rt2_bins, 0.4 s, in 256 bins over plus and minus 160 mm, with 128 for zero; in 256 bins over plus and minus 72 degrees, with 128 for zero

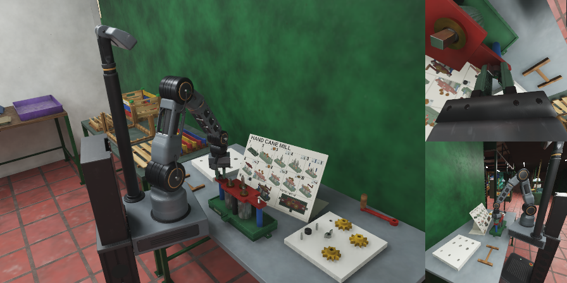R 333 164 165, 0 0 -100, -93 38 0, 20. Base. Camera -99 -1101 918, 28 87 -40, 94 -33 -7

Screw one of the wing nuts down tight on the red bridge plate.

0 128 128 128 128 128 95 107 128 128 128
